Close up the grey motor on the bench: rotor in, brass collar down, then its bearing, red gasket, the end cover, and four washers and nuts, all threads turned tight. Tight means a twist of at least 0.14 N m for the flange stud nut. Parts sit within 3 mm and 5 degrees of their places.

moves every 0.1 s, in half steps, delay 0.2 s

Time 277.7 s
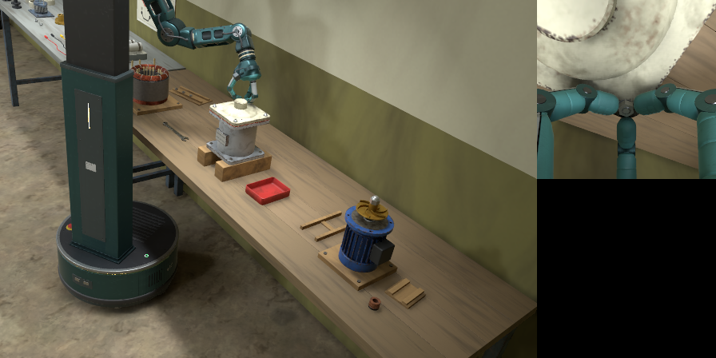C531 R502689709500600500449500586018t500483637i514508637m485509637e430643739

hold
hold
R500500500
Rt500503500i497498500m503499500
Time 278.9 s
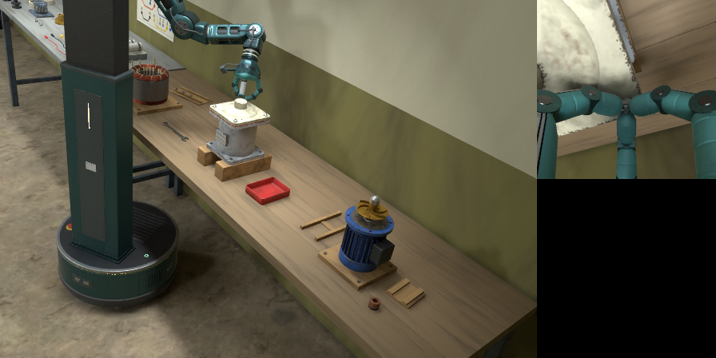C531 R502689709501600500530500595009t500486637i511506637m490506638e442634739

R499500498498554501500t500505497i494496496m505497496
R499500498500520500500
hold
Rt500505497i493496495m506496495
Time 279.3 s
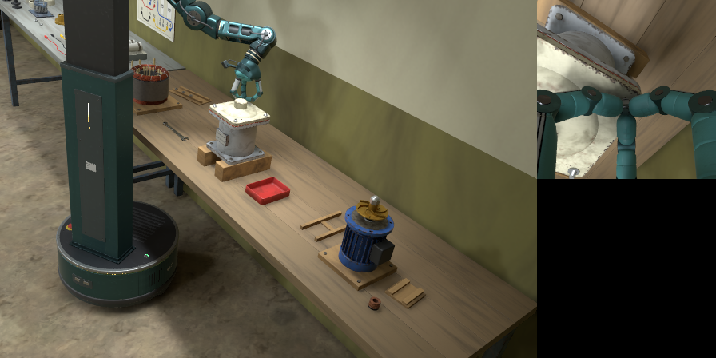C531 R502689709500600500577500563008t500487636i510506636m489506636e452624735

Rt500504497i495497496m505497496
R500500500500496500500t500501499i498499499m502499499
R500500500500488500500t500499500i501500500m499500500
R500502500500454500500t500498500i501501500m499501500
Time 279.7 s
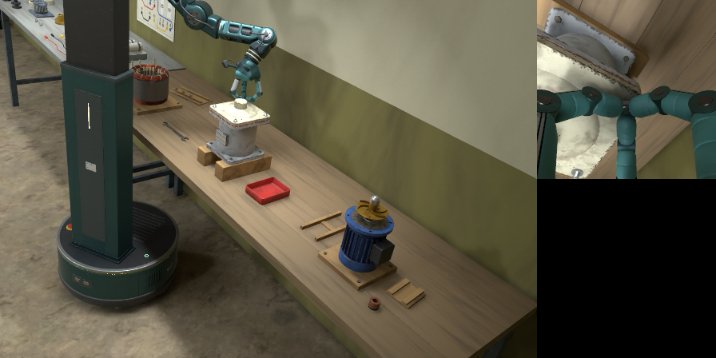C531 R502689709500600500579500562008t500487636i510506636m489506636e452623735

R500502500500416500500t500497500i502501500m498501500
R498500501500398500500t500497500i503501500m497502500
R498500501500394500500t500497500i503502500m497502500
R500500500500396500500t500499500
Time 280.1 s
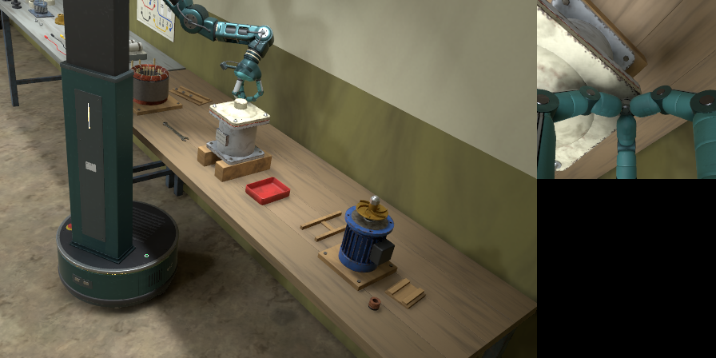C531 R502689709500600500554500584011t500485636i512507636m488507636e447629737

R499500498499396498500i502501500
R499500498499396498500
R497500500500396500500t500500501
R499500498500396500500
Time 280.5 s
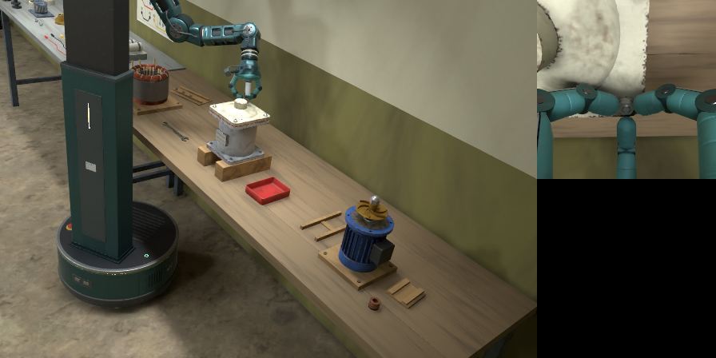C531 R502689709500600500478500598017t500483636i514508636m486508636e434640740

R499500498500402500500
R500500500499440498500
R500500500500478497500
hold
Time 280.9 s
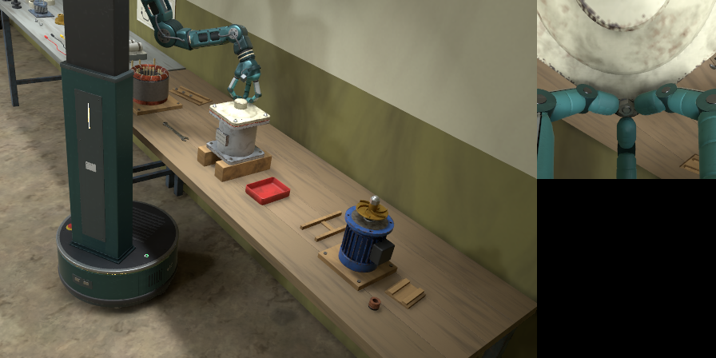C531 R502689709499600500417500555018t500483637i515509637m485508636e426644738

R500500500
Rt500503500i498499500m502499500
R500500500501504502500t500505500i496497500m504498500
R499500498501512502500t500505500
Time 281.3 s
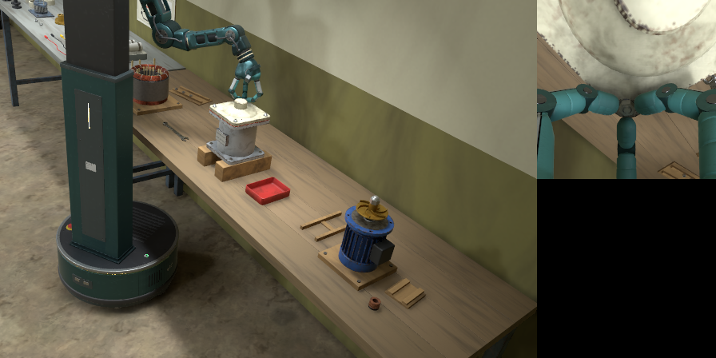C531 R502689709501600500412501547018t500483637i515509637m485508636e424645737

R498500501498546501500t500505500i496497500m504498500
R498500501498584501500t500500499i499500500m504498500
R498502501500602500500t500503497i495497496m505497496
R498502501500604500500
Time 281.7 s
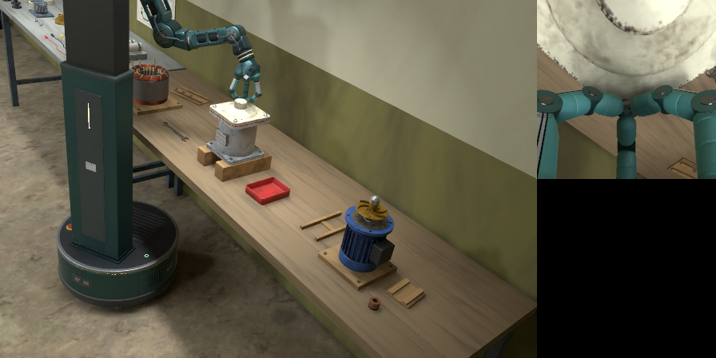C531 R502689709500600500420500560010t500488637i512507637m488507637e426644738

R500502500500604500500
R500500500500604500500
R500500500500606500500t500504498
R501500502498606501500t500505497i495497496m506497496
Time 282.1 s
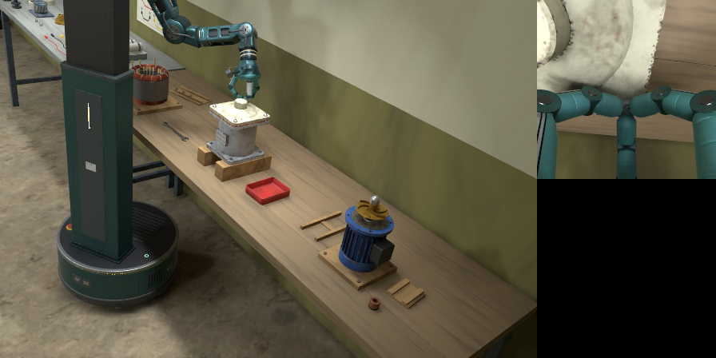C531 R502689709500600500484500599009t500487636i511506636m489506636e435639740

R501500502500604500500
R500500500500596500500t500506497i494496496m507496495
R500500500500562500500t500506496i493496495m508495494
hold
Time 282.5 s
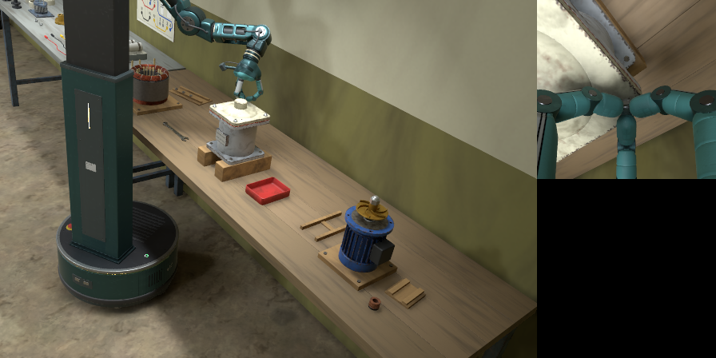C531 R502689709500600500559500581009t500487636i511506636m489506636e447629737

Rt500507496i492495494m509494493
Rt500507495i491494493m510494492
hold
Rt500508494i490494492m511493491
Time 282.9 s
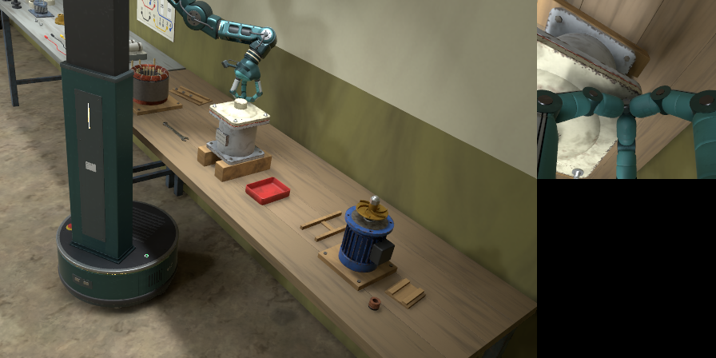C531 R502689709500600500578500562008t500488636i511506636m489506636e452624735

hold
R504502502t500509494i488493491m512492490
hold
R504502502500500500500t500510493i487492490m513492489
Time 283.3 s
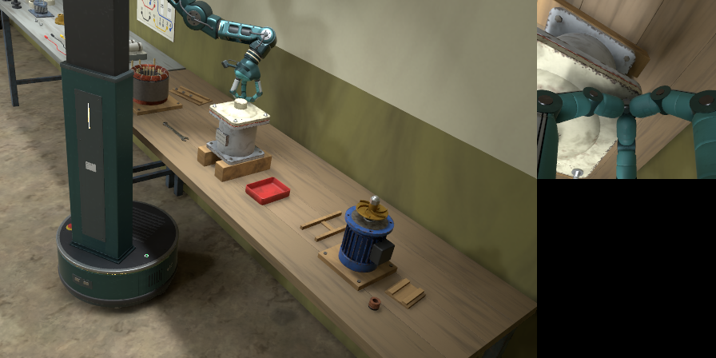C531 R502689709500600500578500562008t500488636i511506636m489506636e452624735

Rm514491488
Rt500511492i486492489m515491487
Rt500506496i493496495m508495494
R503502500500496500500t500501500i499500500m501500500
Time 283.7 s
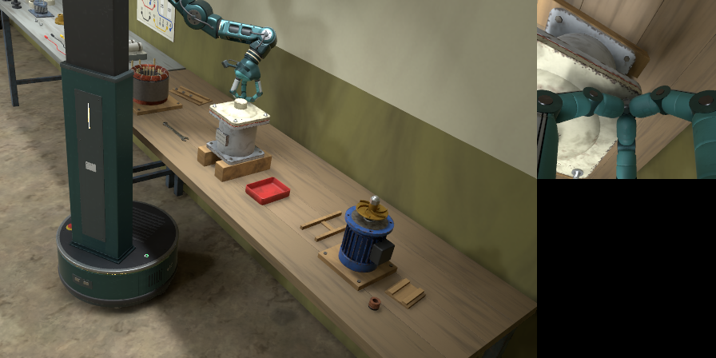C531 R502689709500600500578500562008t500488636i511506636m489506636e452623735

R503502500500472500500t500499500i501500500m499500500
R504502502500432500500t500498500i502501500m498501500
R501502502500406500500t500497500i503501500m497502500
R501502502500396500500t500497500i503502500m497502500
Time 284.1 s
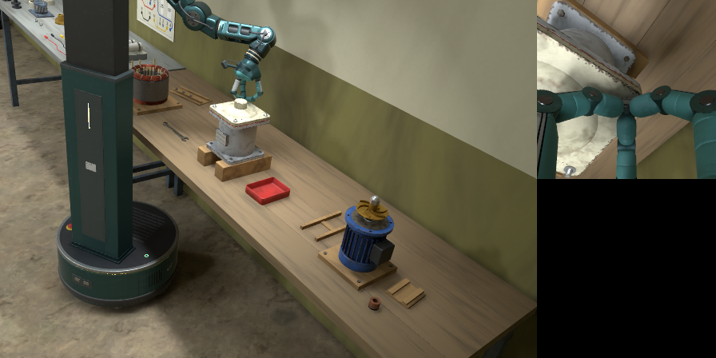C531 R502689709500600500568500573009t500487636i511506636m489506636e451625735

R500502500500394500500t500497500
R500500500499394498500
R497500500499396498500
R497500500500396500500
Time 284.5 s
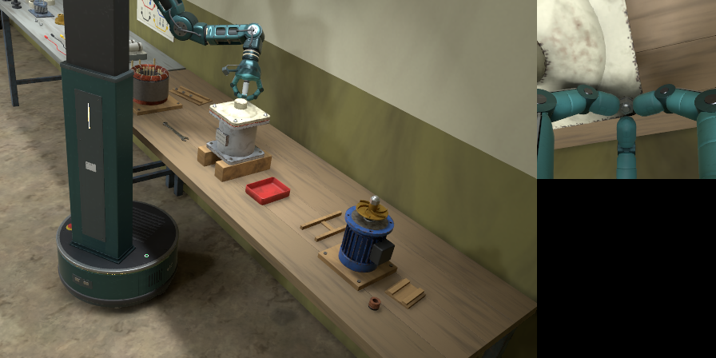C531 R502689709499600500498500600016t500483636i514508636m486508636e439636739

R499500498500396500500m499500500
R499500498500396500500
R499500498499420498500i501500500
R500500497500460497500
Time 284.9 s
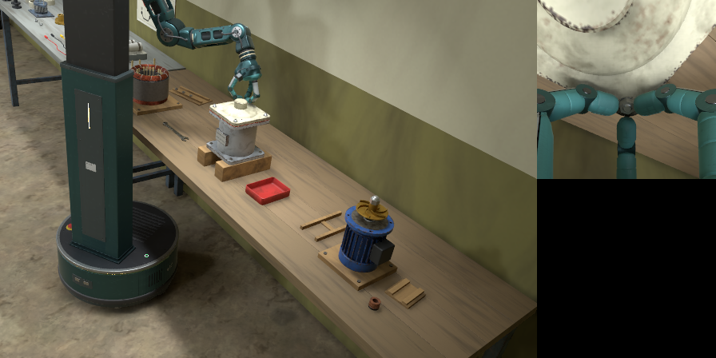C531 R502689709499600500428500569017t500483636i514508636m486508636e428643739

hold
hold
hold
hold
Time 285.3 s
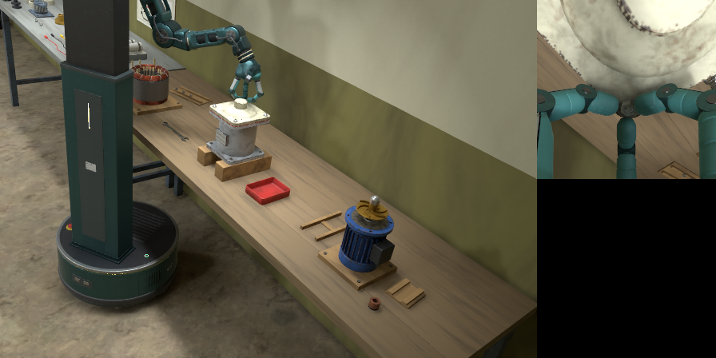C531 R502689709500600500412500547018t500483636i515509636m485509636e425645737

hold
R497500500
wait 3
R498498501500542500500
R498498501501586502500
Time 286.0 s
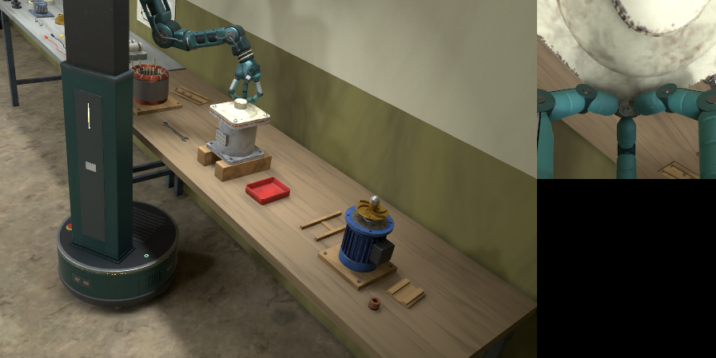C531 R502689709500600500412500547018t500483636i515509636m485509636e425645737

R501498502498602501500
R503500500498596501500
R503500500499560498500
R502500499499522498500
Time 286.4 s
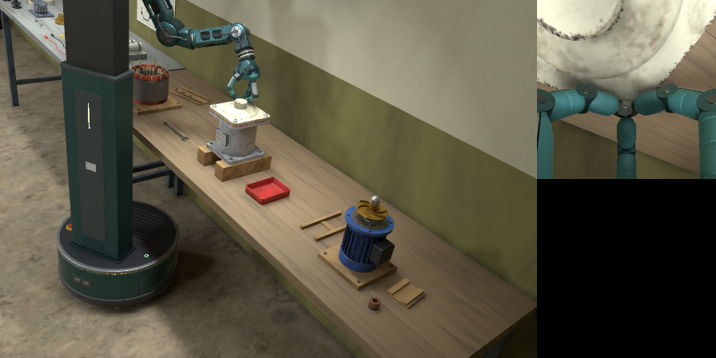C531 R501689709500600500445499584018t500483636i515509636m485509636e429643739

hold
hold
R498498501501502502500t500503500i498499500m502499500
R501500502501510502500t500505500i496498500m504498500
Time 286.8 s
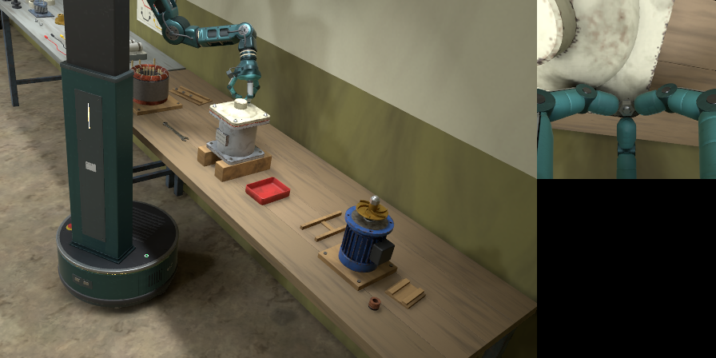C531 R502689709500600500470500595018t500483636i515509636m485509636e432641740

R503500500500544500500
R500500500500580500500t500504500i496498500m504498500
R500500500500596500500t500499500i496498500m504498500
R498502501500598500500t500499500i499500500m501500500
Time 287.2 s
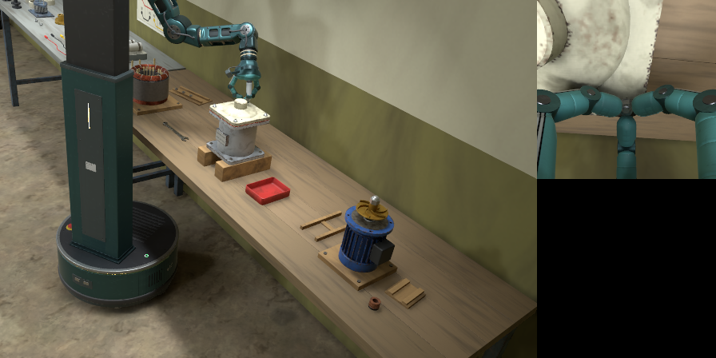C531 R502689709500600500484500599011t500487636i512507636m488507636e435639740

R500502503500598500500t500503498i496497497m504498497
R500502500500592503500
R499502498500558503500
Rt500505497i496498497m505497496
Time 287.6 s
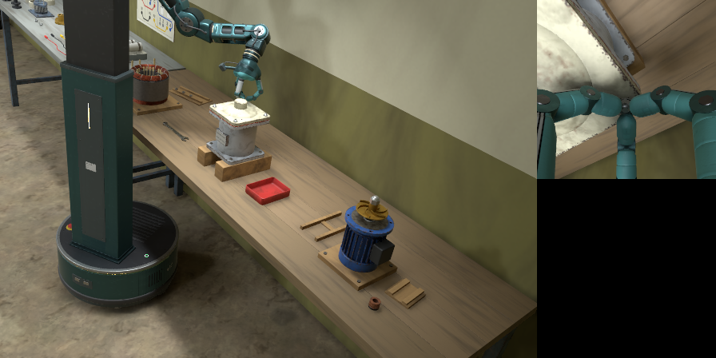C531 R502689709501600500554500584010t500486636i511506636m489506637e446630737

Ri495497496m506496496
hold
Rt500504498i496497497m505497497
Rt500501499i498499499m502499499
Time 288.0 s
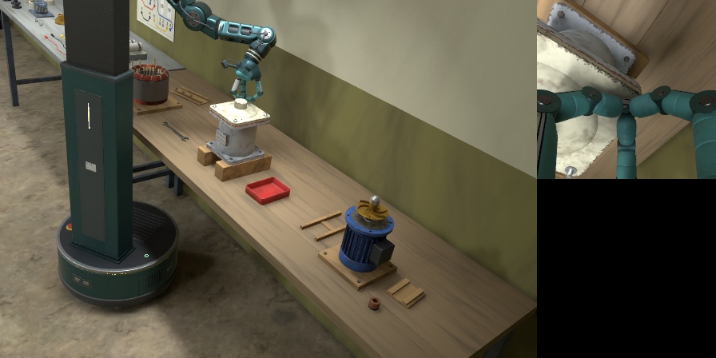C531 R502689709499600500574501568009t500487636i511506636m489506636e451625735

R500500500500496500500t500499500i501500500m499500500
Rt500498500i501501500m499501500
Rt500497500i502501500m498501500
R500500500t500497500i503502500m497502500
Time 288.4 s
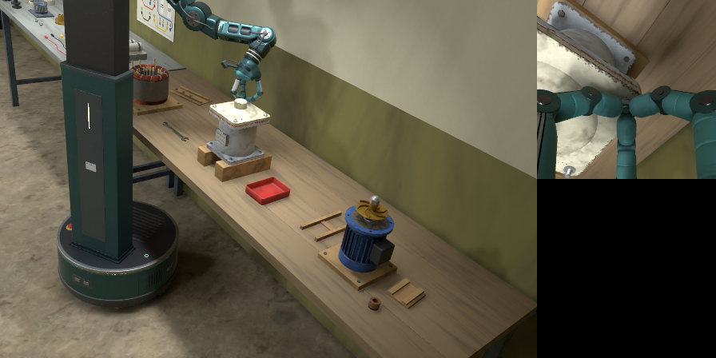C531 R502689709499600500572501569009t500487636i511506636m489506636e451625735

R500500500i503502500
hold
Rt500499500
hold
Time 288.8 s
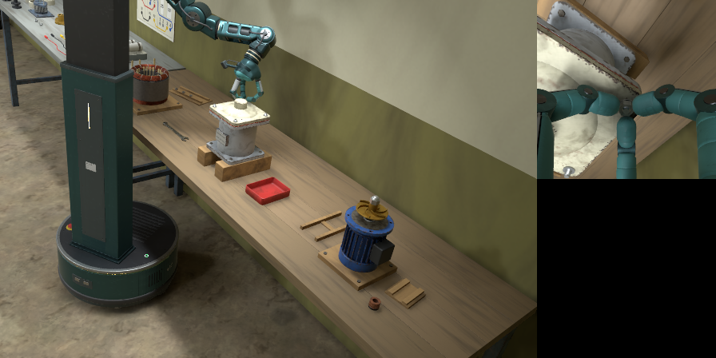C531 R502689709499600500572501569016t500484636i514508636m486508636e451625735

hold
hold
Rt500497500i503502500m497502500
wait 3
R500498500500498500500
R500494500500494500500
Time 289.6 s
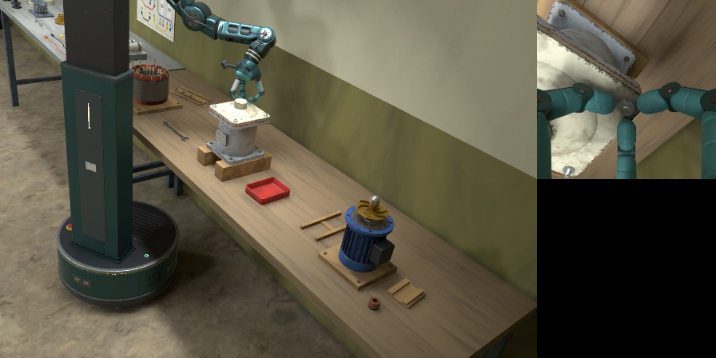C531 R502689709499600500572501569023t500480636i517510636m483510636e451625735

R500490500500488500500
R500486500500482500500
R500484500500476500500
R498482501500474500500
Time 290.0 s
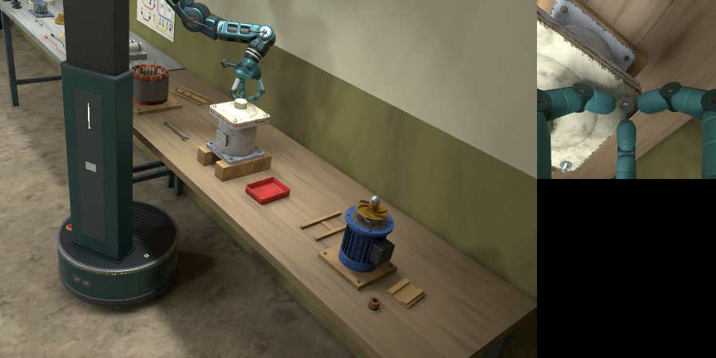C531 R502688709500600500568500574024t500480636i518510636m483510636e450626736

R500480500500474500500
R500480500500474500500
R500486500500478500500
R500490500500484500500
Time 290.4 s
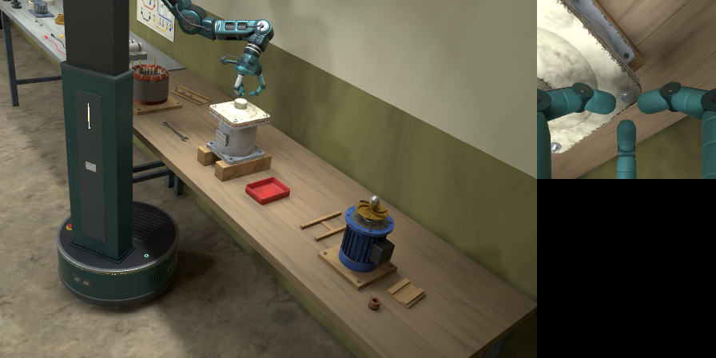C531 R502683709500600500552500585024t500480636i518510636m483510636e447629737

R500494500
R500498500500498500500
hold
hold
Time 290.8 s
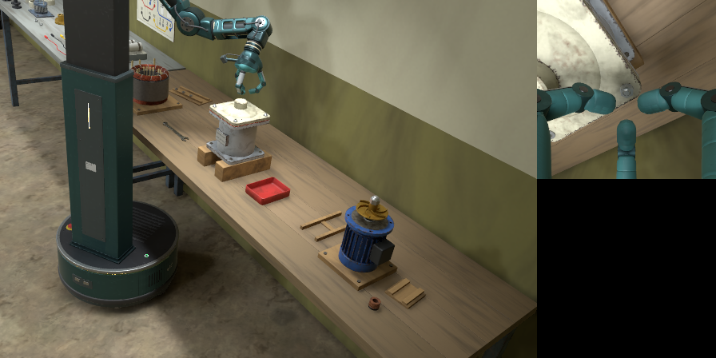C531 R502682709499600500544500590024t500480636i518510636m483510636e446631738

R504492512499496498500t500498500i501501500m499501500
R509484528499490496500
R513482556498480497500
R509484584498472497500
R496498606497468500500
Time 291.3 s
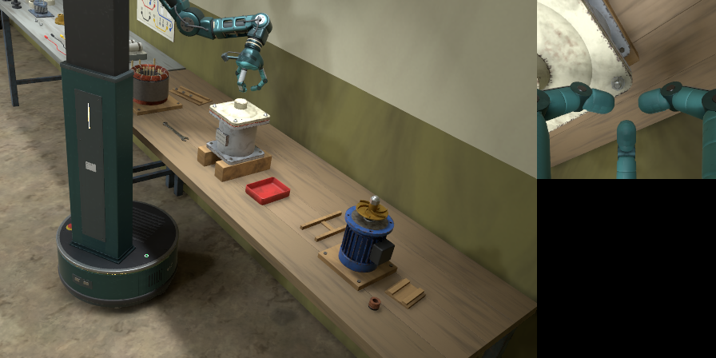C531 R503679713501600499539500592026t500479636i518511636m482511636e445631739

R482516615498466504500
R469530614499466506500
R460536609499468506500
R455542605499470506500
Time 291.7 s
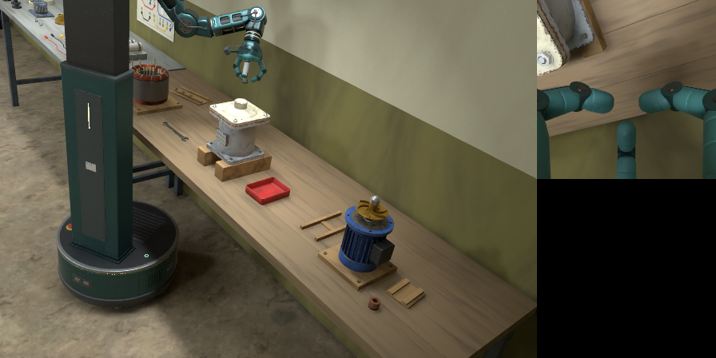C531 R502680736501600497515502599027t500478636i519511636m482511636e440636750

R451544603500470507500
R450544602502470506500
R447544601501470504500
R446544600500470503500
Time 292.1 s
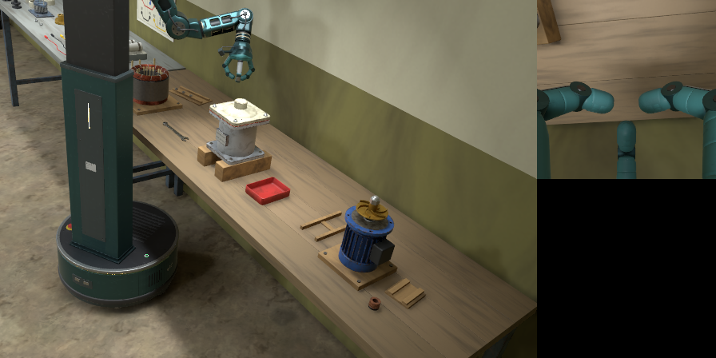C531 R491689759497600496492503600027t500478636i519511636m482511636e430642760

R444544598500468503500
R442544598501468502500
R440542599503468500500
R440538599503468500500
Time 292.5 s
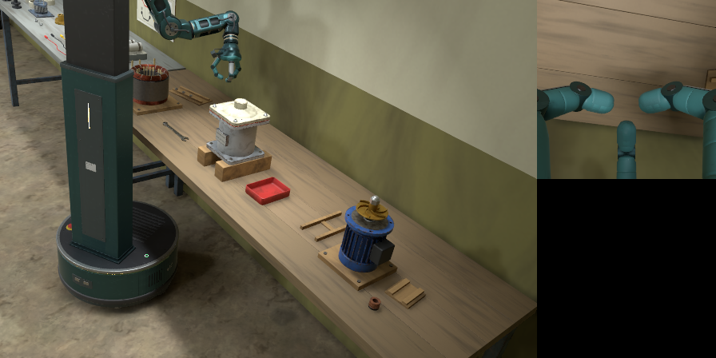C531 R479699781496600494468504595027t500478636i519511636m482511636e420646767

R439538598503468500500
R436538597504468499500
R432538595506468498500
R428540590506468498500
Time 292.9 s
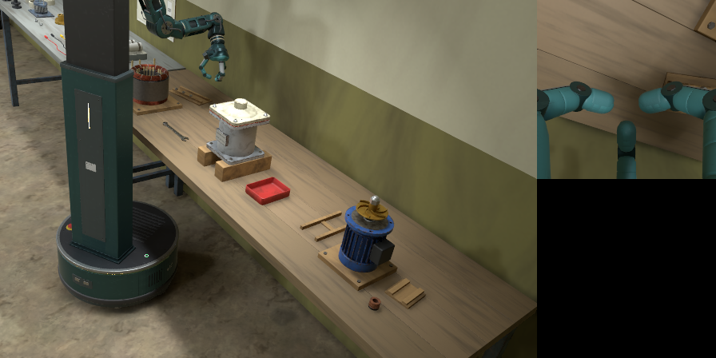C531 R466708802497600495446503584027t500478636i519511636m482511636e412647773

R426542585507470500500
R426542572507472500500
R431540555504474499500
R448532535503482500500
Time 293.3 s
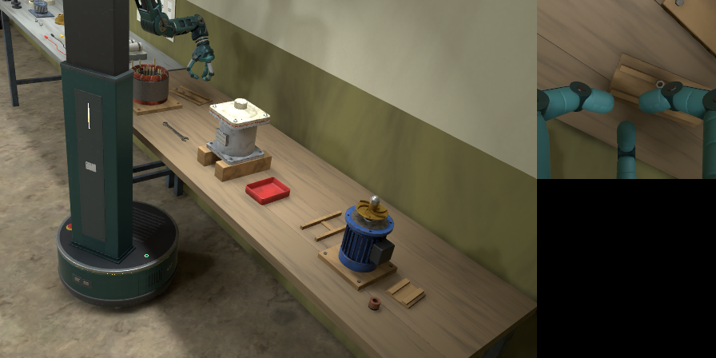C531 R452716819499600498430501571027t500478636i519511636m482511636e406647778

R469520519503490500500
R485510507
R496504501501498502500
hold
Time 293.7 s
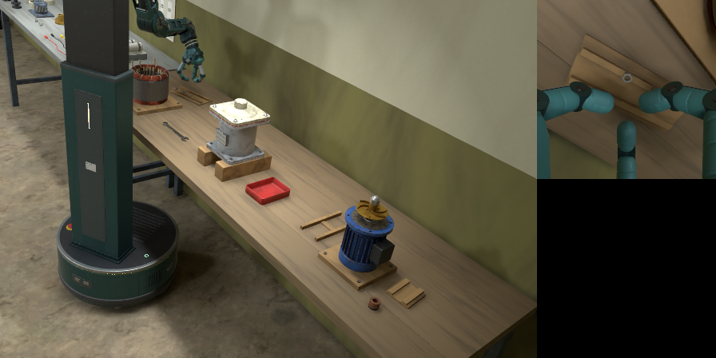C531 R440723828500600500420500560027t500478636i519511636m482511636e401647781

R502500499
hold
R500510500e500512500
R500526500e500528500
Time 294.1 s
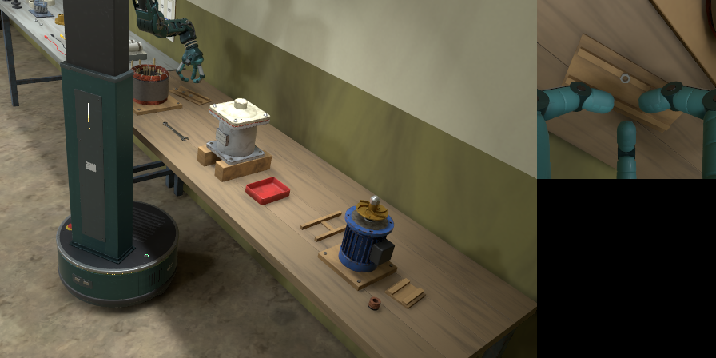C531 R440723828500600500420500560027t500478636i519511636m482511636e401647780

R500538500e500540500
R500538500e500540500
R500528500e500530500
Re500514500
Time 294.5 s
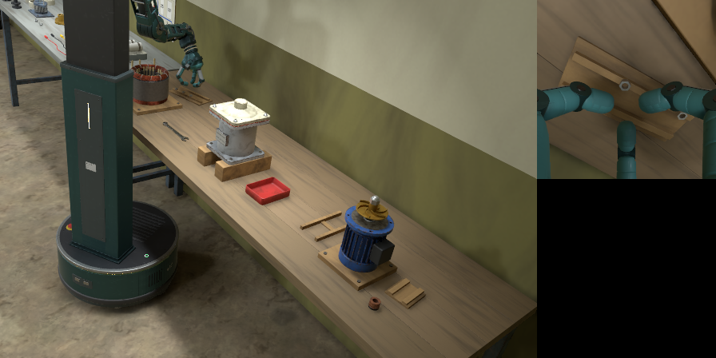C531 R440730828499600500420500560027t500478636i519511636m482511636e401652780

hold
hold
hold
hold
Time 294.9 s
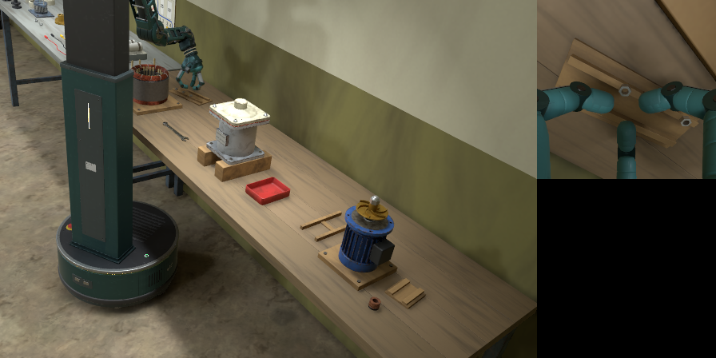C531 R440732828500600500420500560027t500478636i519511636m482511636e401656780

R501512502
R502524503500502500500
R502536503499504498500
R502542503
R501534504500502500500
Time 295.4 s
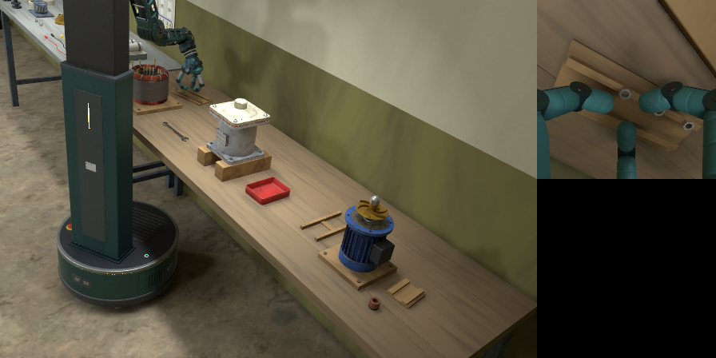C531 R440734828499600500420500561027t500478636i519511636m482511636e402655782

R500522503
R500510500
hold
hold
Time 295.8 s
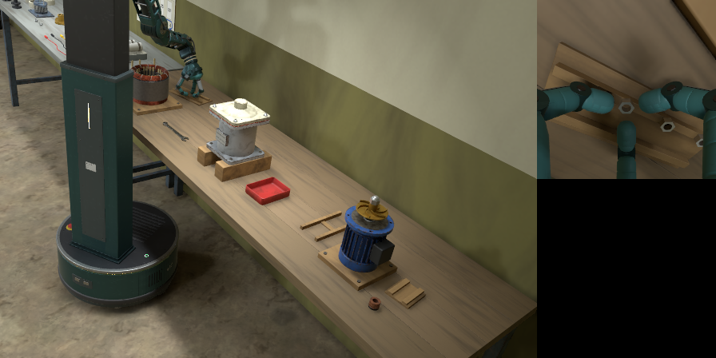C531 R440742829500600500422500562027t500478636i519511636m482511636e404653787

hold
Rt500503500i498499500m502499500
Rt500505500i496498500m504498500
hold
Rt500504500i496498500m504498500
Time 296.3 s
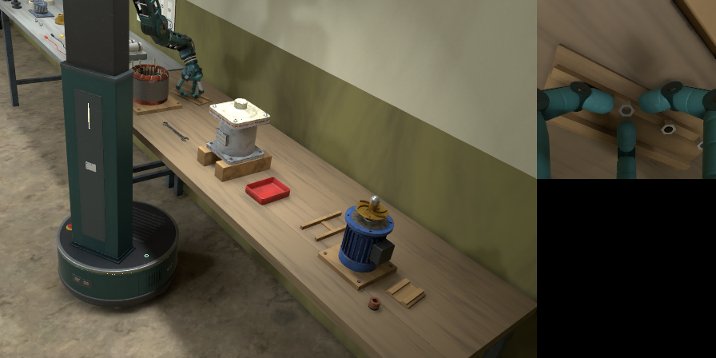C531 R440742829500600500422500562026t500479636i518511636m482511636e404653787

Rt500503500i496498500m504498500
Rt500503500i496498500m504498500
Rt500504500i496498500m504498500
Rt500504500i496498500m504498500
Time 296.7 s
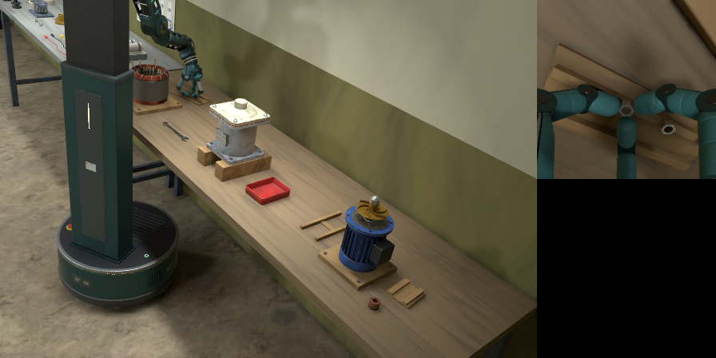C531 R440742829500600500422500562017t500484636i514508636m486508636e404653787

Rt500504500i496497500m504497500
Rt500501498i496498497m504498497
Rt500501498i496497496m504498496
hold
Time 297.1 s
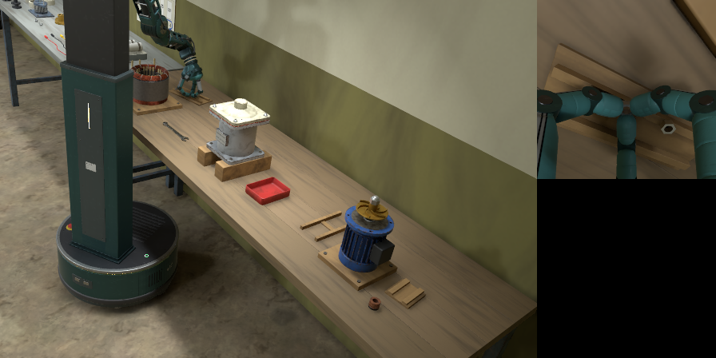C531 R441742829500600500422500562009t500488637i511506637m489506637e404653787

Rt500502498
Rt500503498m504498497
Ri495497496m505497496
hold
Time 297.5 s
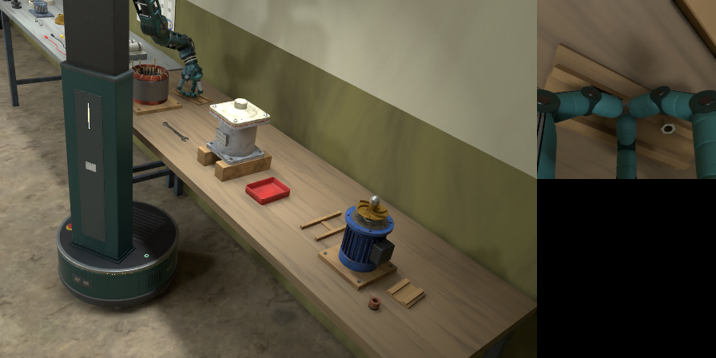C531 R440742829500600500422500562008t500487636i510506636m490506636e404653787

R500496500t500504498i494496496m506496496
R500488500
R500478500t500505497i493495495m507495495
R500470500t500506496i492495494m508495494
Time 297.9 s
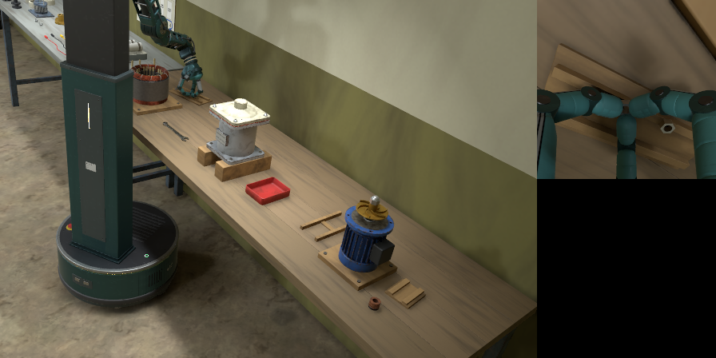C531 R440741829500600500422500562008t500487636i510506636m490506636e404653786

R500468500i491495493m509495493
R500472500
R499484498t500508495i490494492m510494492
R500496500
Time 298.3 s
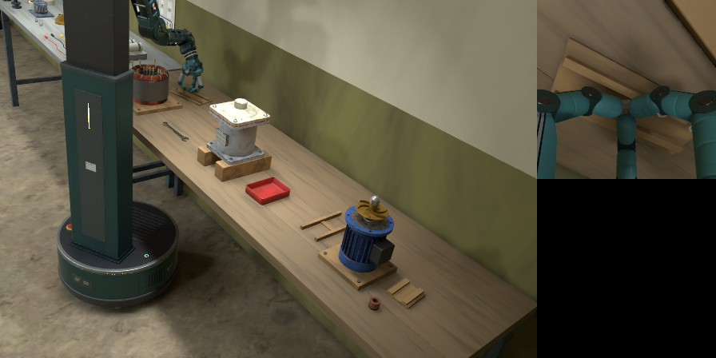C531 R441736829500600500422500562008t500487636i510506636m490506636e402654783

hold
hold
R500498500
R500488500e499490498
R500474500e499474498
